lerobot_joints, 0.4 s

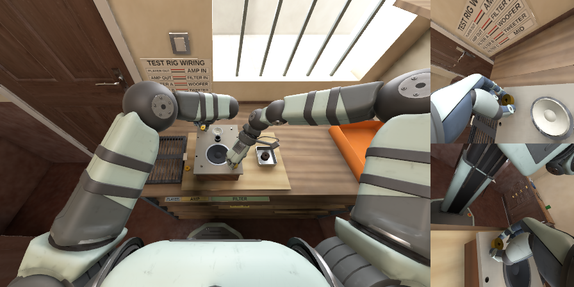R joints 126 24 38 109 15 -48 -127, 380 -79 125, 0 1 -100, -68 74 1, 12, tips 13 22 104, 13 56 105, 5 37 62, -8 34 55. L joints 118 -15 40 72 69 -14 36, 574 58 125, -1 1 -100, -70 -72 0, 12, tips 13 -22 105, 13 -55 105, 6 -37 62, -8 -34 55. Torso joints 755. Base. Head 0 55. Camera 127 -1 637, 57 0 -82, 0 -100 0
{"right_j1.pos": 126.0, "right_j2.pos": 23.8, "right_j3.pos": 37.8, "right_j4.pos": 108.7, "right_j5.pos": 15.1, "right_j6.pos": -47.7, "right_j7.pos": -126.6, "right_grip.pos": 15, "right_thumb_x.pos": 12.7, "right_thumb_y.pos": 22.0, "right_thumb_z.pos": 104.0, "right_index_x.pos": 12.7, "right_index_y.pos": 56.1, "right_index_z.pos": 105.3, "right_middle_x.pos": 5.2, "right_middle_y.pos": 36.7, "right_middle_z.pos": 62.0, "right_ring_x.pos": -8.5, "right_ring_y.pos": 34.0, "right_ring_z.pos": 55.2, "left_j1.pos": 118.0, "left_j2.pos": -15.3, "left_j3.pos": 40.5, "left_j4.pos": 71.9, "left_j5.pos": 68.7, "left_j6.pos": -14.2, "left_j7.pos": 35.9, "left_grip.pos": 15, "left_thumb_x.pos": 13.2, "left_thumb_y.pos": -21.7, "left_thumb_z.pos": 104.6, "left_index_x.pos": 12.8, "left_index_y.pos": -55.3, "left_index_z.pos": 105.4, "left_middle_x.pos": 5.6, "left_middle_y.pos": -36.8, "left_middle_z.pos": 61.5, "left_ring_x.pos": -8.4, "left_ring_y.pos": -33.8, "left_ring_z.pos": 54.8, "t1.pos": 754.8, "forward.pos": 0.0, "left.pos": 0.0, "turn_left.pos": 0.0, "pan.pos": 0.1, "tilt.pos": 55.0}

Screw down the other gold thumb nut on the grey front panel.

{"right_j1.pos": 127.4, "right_j2.pos": 35.8, "right_j3.pos": 39.7, "right_j4.pos": 120.5, "right_j5.pos": 15.7, "right_j6.pos": -25.1, "right_j7.pos": -102.1, "right_grip.pos": 0, "right_thumb_x.pos": 14.0, "right_thumb_y.pos": 33.3, "right_thumb_z.pos": 101.4, "right_index_x.pos": 14.4, "right_index_y.pos": 42.7, "right_index_z.pos": 101.6, "right_middle_x.pos": 5.3, "right_middle_y.pos": 36.8, "right_middle_z.pos": 56.9, "right_ring_x.pos": -8.5, "right_ring_y.pos": 34.1, "right_ring_z.pos": 52.3, "left_j1.pos": 123.8, "left_j2.pos": -2.5, "left_j3.pos": 40.8, "left_j4.pos": 90.8, "left_j5.pos": 49.8, "left_j6.pos": 2.2, "left_j7.pos": 14.8, "left_grip.pos": 0, "left_thumb_x.pos": 14.1, "left_thumb_y.pos": -36.4, "left_thumb_z.pos": 100.6, "left_index_x.pos": 14.9, "left_index_y.pos": -40.6, "left_index_z.pos": 101.5, "left_middle_x.pos": 5.7, "left_middle_y.pos": -36.9, "left_middle_z.pos": 57.3, "left_ring_x.pos": -8.4, "left_ring_y.pos": -33.9, "left_ring_z.pos": 50.8, "t1.pos": 753.9, "forward.pos": 0.0, "left.pos": 0.0, "turn_left.pos": 0.0, "pan.pos": 0.1, "tilt.pos": 55.0}
